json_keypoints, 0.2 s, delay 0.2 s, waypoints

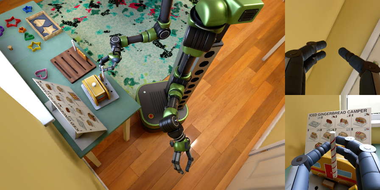R 511 20 951, 71 70 5, 70 -71 2, 7, tips 0 -11 146, 12 13 146, -12 12 147. L 207 695 969, 14 92 -36, -93 0 -36, 24, tips 0 21 145, 12 -20 147, -12 -20 147. Base. Camera 493 748 1927, -17 -45 -88, -97 22 7
{"right": {"points": [425.3, -63.8, 945.4, 501.4, 29.7, 951.0, 520.0, 10.8, 951.4], "thumb": [0.0, -10.9, 145.8], "index": [11.5, 13.3, 146.4], "middle": [-11.5, 12.2, 147.3]}, "left": {"points": [190.2, 584.8, 1013.1, 186.3, 695.3, 961.5, 227.1, 695.4, 977.1], "thumb": [0.0, 20.6, 145.1], "index": [11.5, -20.0, 146.7], "middle": [-11.5, -20.3, 146.9]}, "base": [0.0, 0.0, 0.000]}

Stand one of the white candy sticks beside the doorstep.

{"right": {"points": [404.3, -9.8, 880.6, 471.3, 90.1, 885.8, 486.9, 77.6, 886.6], "thumb": [0.0, -4.1, 143.3], "index": [11.5, 9.2, 145.3], "middle": [-11.5, 5.5, 144.3]}, "left": {"points": [190.2, 584.4, 1011.9, 186.7, 695.1, 960.9, 227.2, 695.1, 976.5], "index": [11.5, -19.7, 146.6], "middle": [-11.5, -20.4, 146.9]}, "base": [0.4, -0.6, 0.000]}
